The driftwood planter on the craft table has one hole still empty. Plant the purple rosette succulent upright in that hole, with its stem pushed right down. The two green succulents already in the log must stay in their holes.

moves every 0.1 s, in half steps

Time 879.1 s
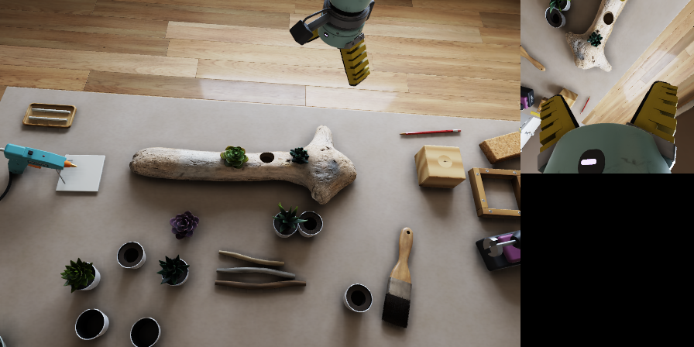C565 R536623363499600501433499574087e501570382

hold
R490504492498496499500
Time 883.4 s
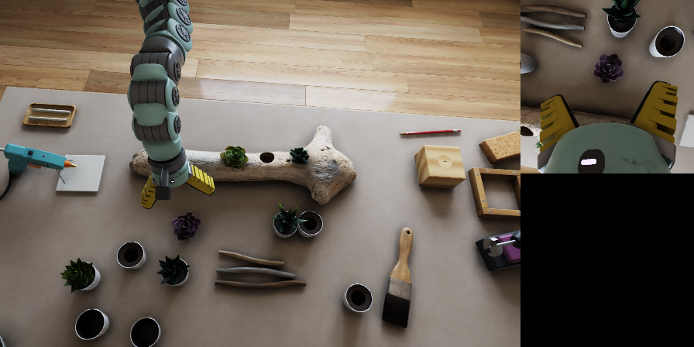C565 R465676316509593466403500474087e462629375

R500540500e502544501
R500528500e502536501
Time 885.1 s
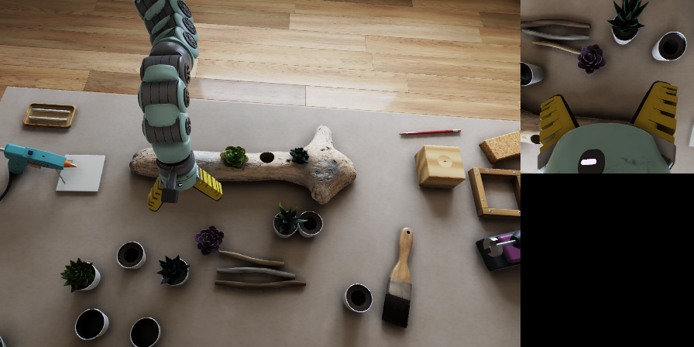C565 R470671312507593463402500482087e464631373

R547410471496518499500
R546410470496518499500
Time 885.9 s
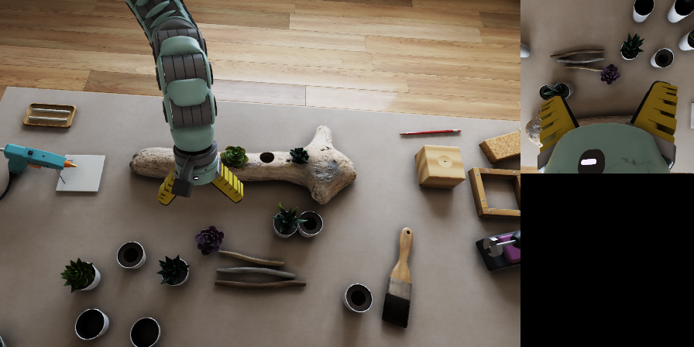C565 R480652306502591459400500495087e468615366

hold
hold
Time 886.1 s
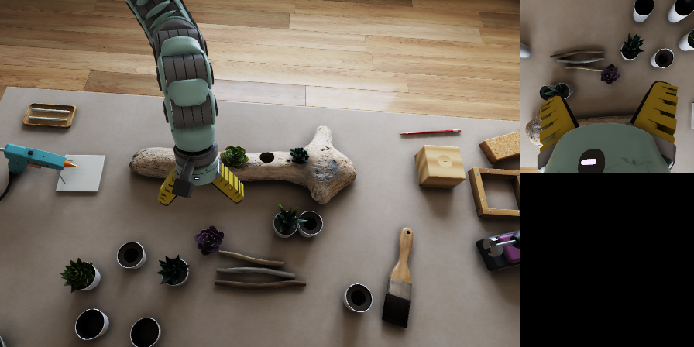C565 R480652306502591459400500495087e468615366

R500508500
R500522500e502522501
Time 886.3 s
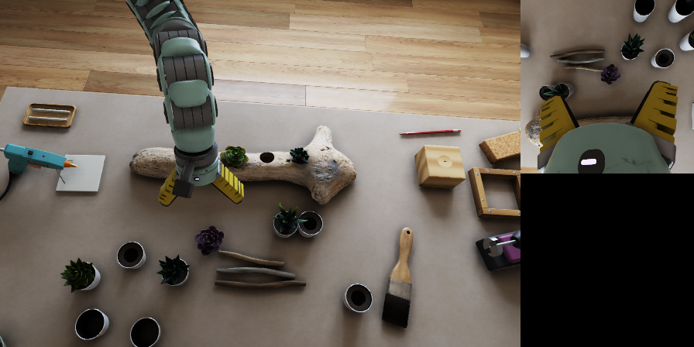C565 R480653306502591459400500495087e468615366

R499538502e502538501
R501550503e501548503
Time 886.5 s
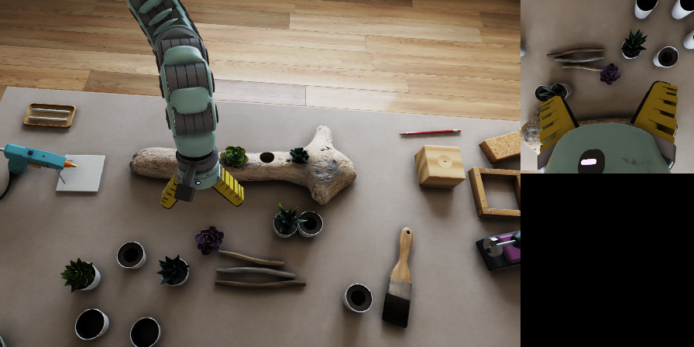C565 R480658306502591460400500495087e469619366

R500550500e499548502
R500548500e500548500
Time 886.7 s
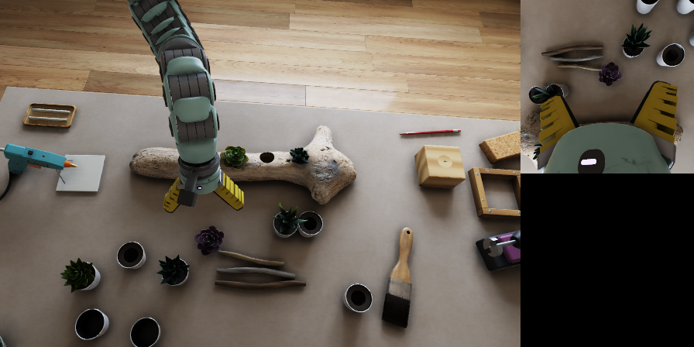C565 R480663306502591459400500495087e469624366

R500546500e500548500
R500548500e500548500
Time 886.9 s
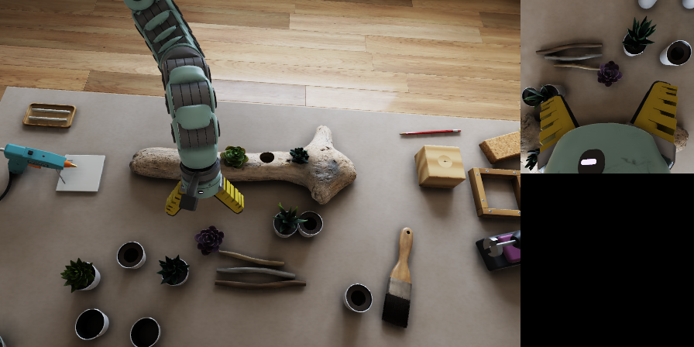C565 R480668306502591459400500495087e469629366

R500546500e500546500
R500544500e500544500
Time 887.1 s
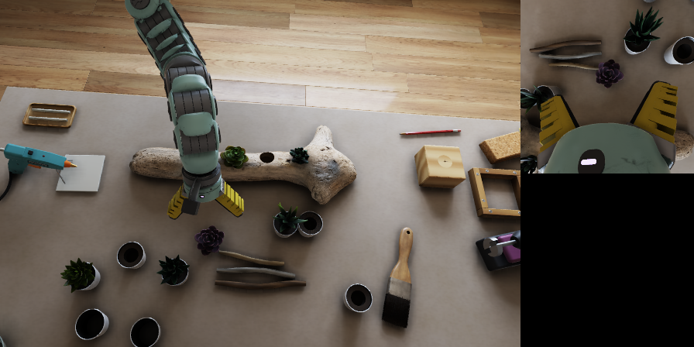C565 R480673306502591459400500495087e469634366

R500542500e500544500
R500544500e500544500
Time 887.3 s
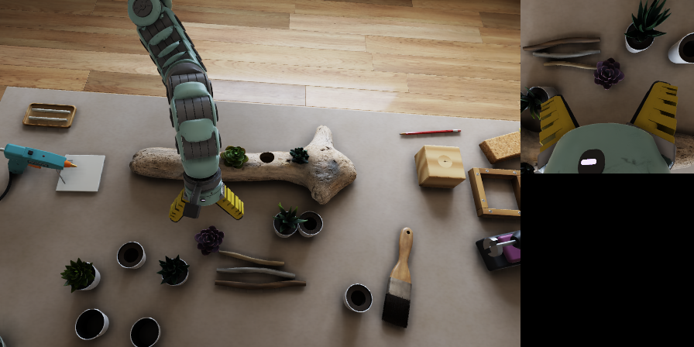C565 R480678306502591459400500495087e469638366

R500538500e500540500
R500526500e501530498
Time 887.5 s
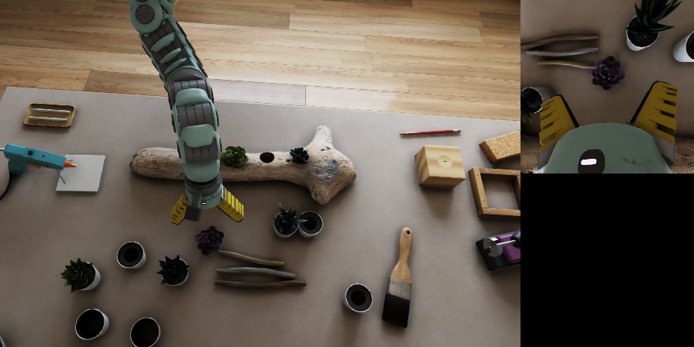C565 R480681306502591459400500495087e469643366

hold
hold
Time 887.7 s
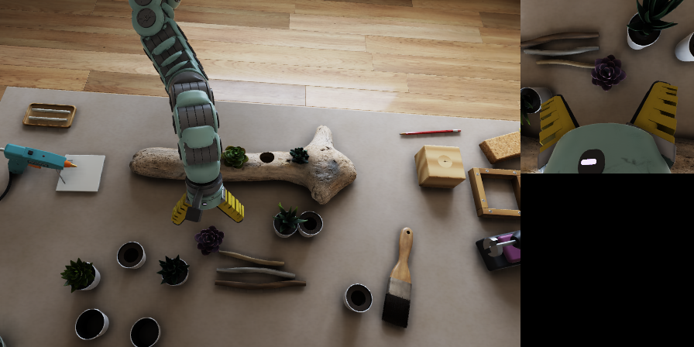C565 R480682306502591459400500495087e469645366

hold
hold
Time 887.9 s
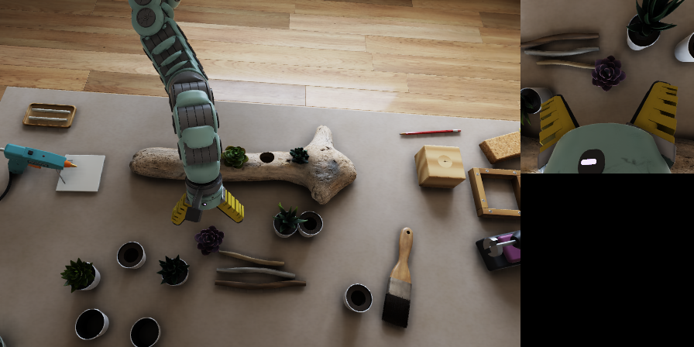C565 R480682306502591459400500495087e469644366

R501504498500502500500
R501508492500508500500
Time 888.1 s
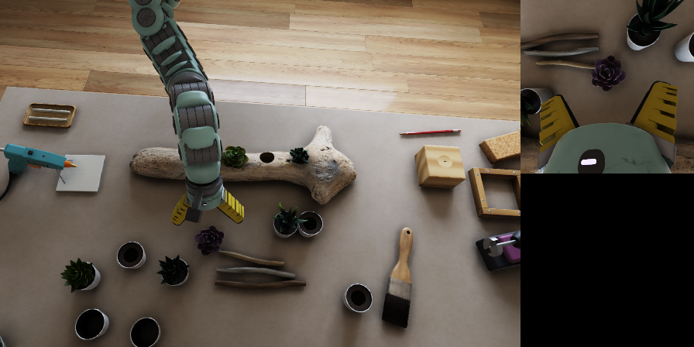C565 R480682306502591459400500496087e469644366

R501514485500514500500
R499518480500518500500
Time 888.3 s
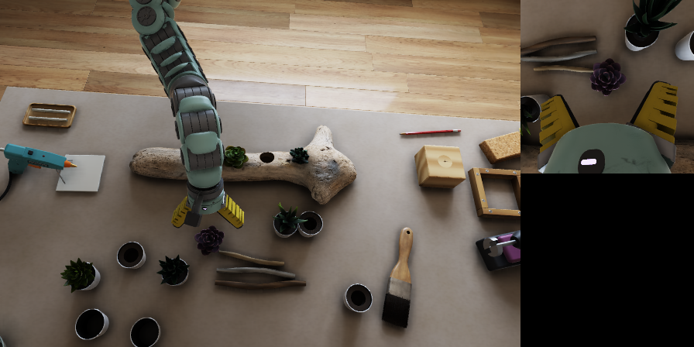C565 R480684304499592460400500502087e469644364

R502520477500520500500
R502518477500520500500
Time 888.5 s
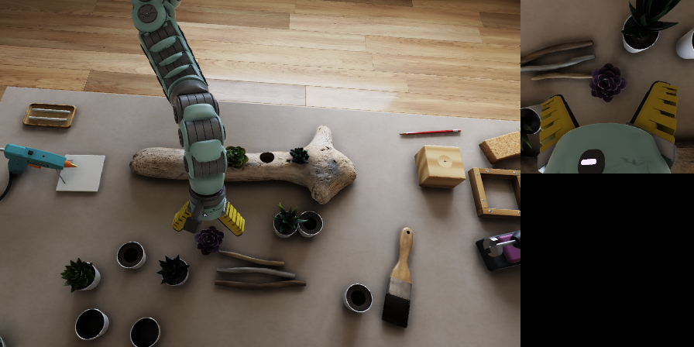C565 R480686302496592460400500509087e469643362

R503520482500518500500
R501522485498512499500
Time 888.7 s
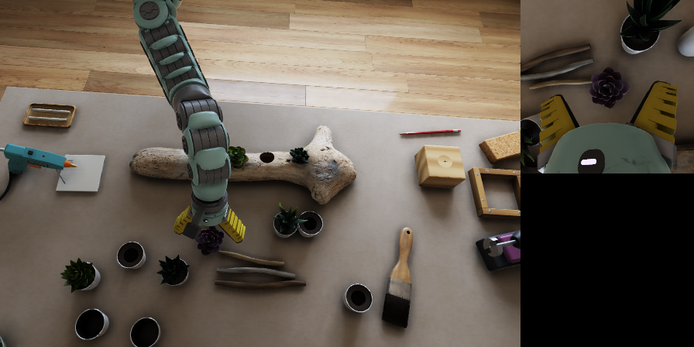C565 R480688300494591460401500515087e469641360

R499528491
R498530493
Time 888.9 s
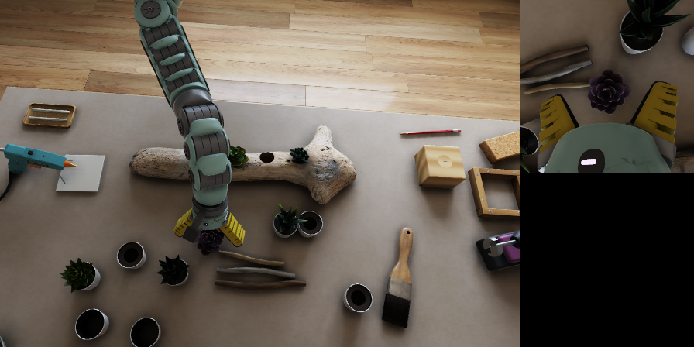C565 R480692299493591460401500517087e470641359

R500524494
R501516496
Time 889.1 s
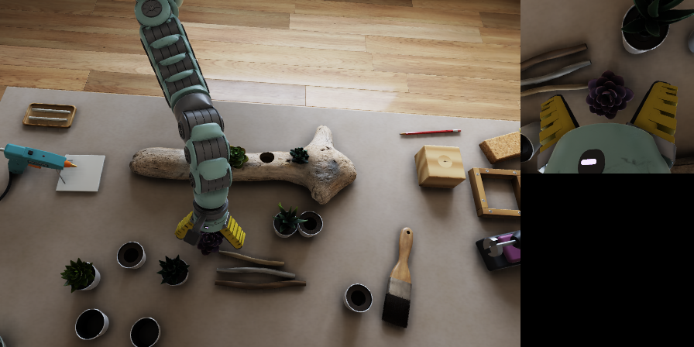C565 R480694299493591460401500516087e470642358

hold
hold
hold
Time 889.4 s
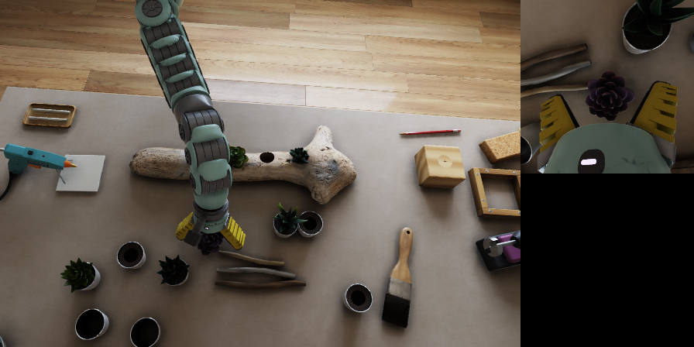C565 R480694298494591460401500516087e470642358

hold
R500500500500500500466
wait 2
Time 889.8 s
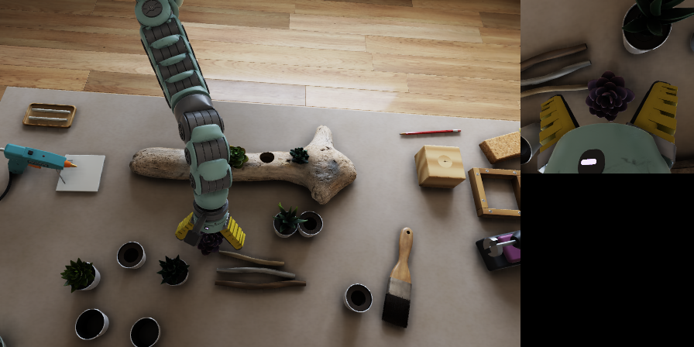C565 R480694298494591460401500516087e470642358

hold
hold
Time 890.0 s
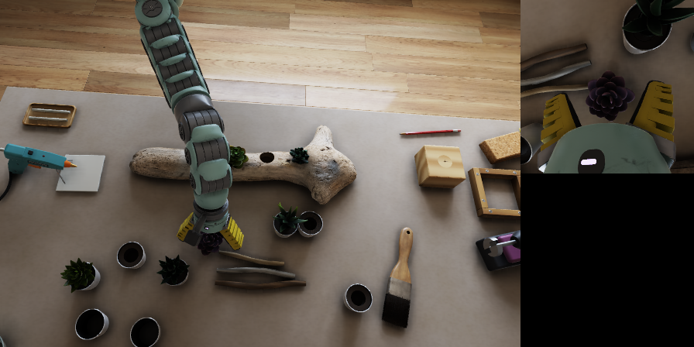C565 R480694298494591460401500516079e470642358

hold
hold
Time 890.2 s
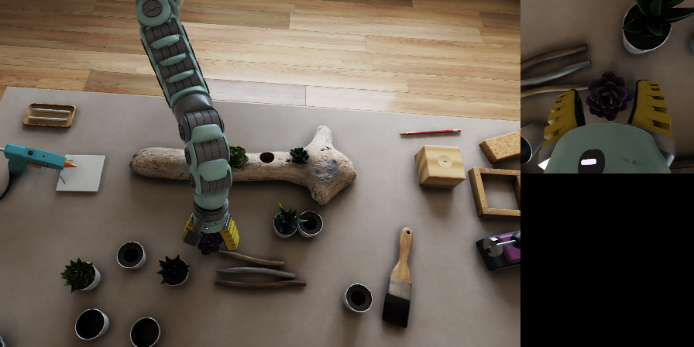C565 R480694298494591460401500516064e470642358

hold
hold
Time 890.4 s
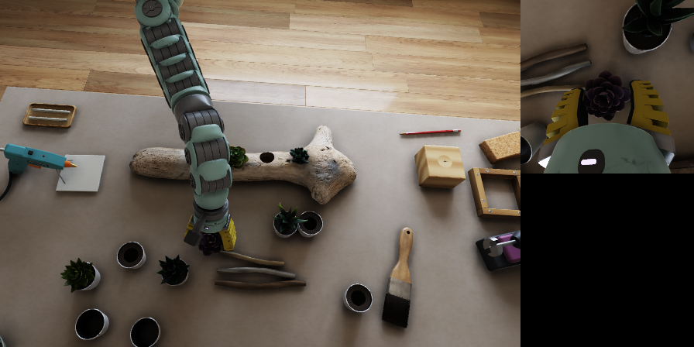C565 R480694298494591460401500516056e470642358

hold
hold
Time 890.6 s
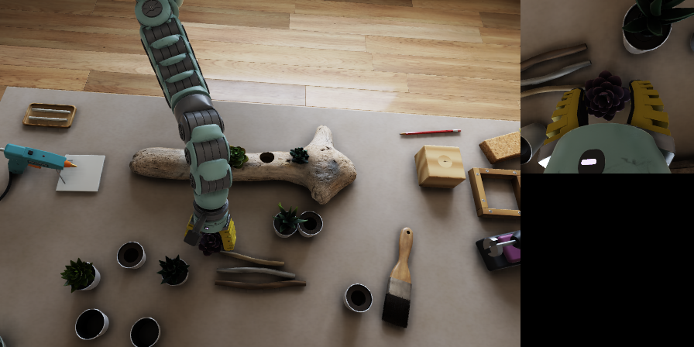C565 R480694298494591460401500516056e470642358

hold
R500498500
R500486500e498488499
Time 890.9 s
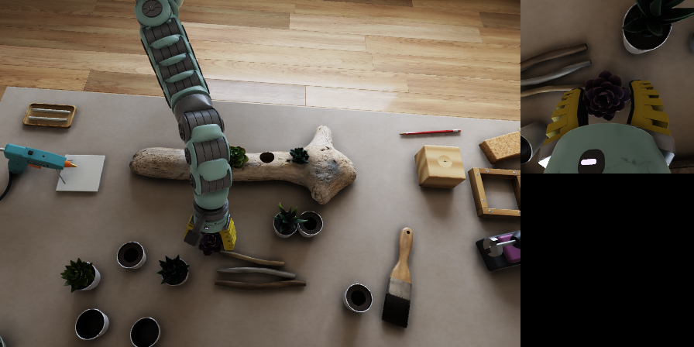C565 R480694299494591460401500516056e470642358

R498472499e498474499
R498456499e500460500
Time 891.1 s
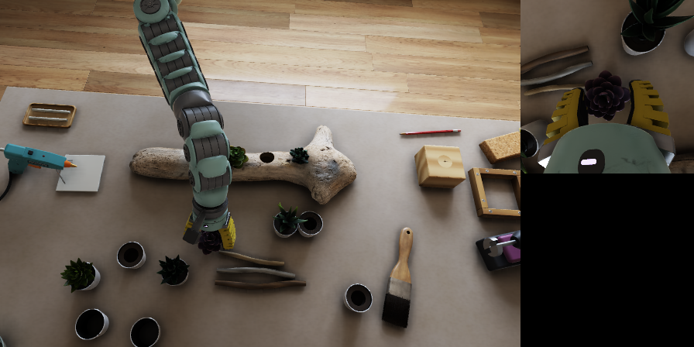C565 R480690298494591460401500516056e469640358

R501446498e500450500
R500454500e500456500
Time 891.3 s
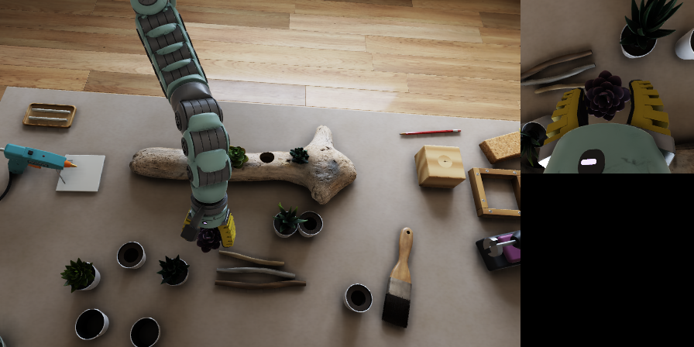C565 R480684298494591460401500516056e470634358

R500458500e500458500
R502460501e500458500
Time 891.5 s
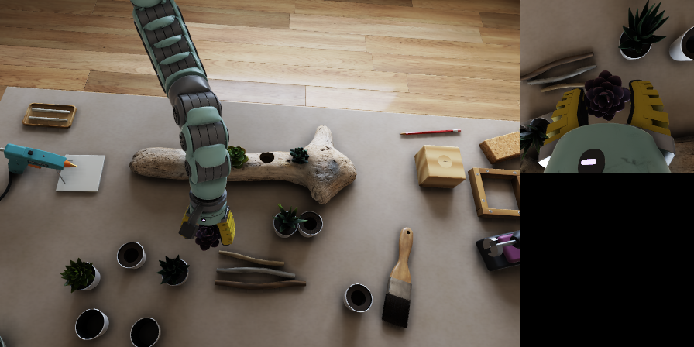C565 R480680298494591460401500516056e469630358

R500464500e500464500
R498462499e500462500
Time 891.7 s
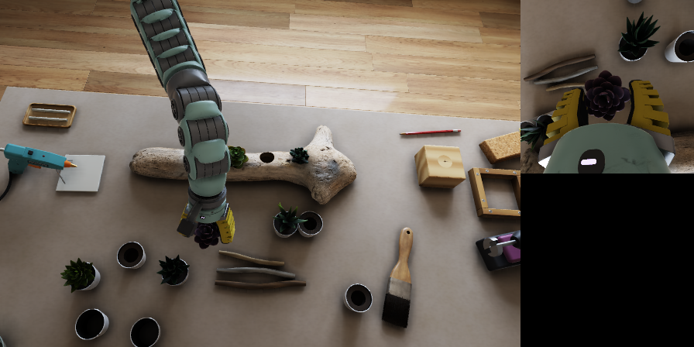C565 R480676298494591460401500516056e469626358

R502458501e502458501
R500456500e500456500
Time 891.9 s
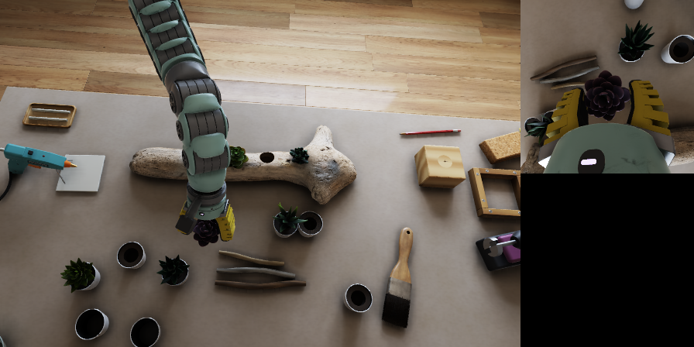C565 R480672298494591460401500516056e470622358

R500456500e500456500
R498460499e500458500
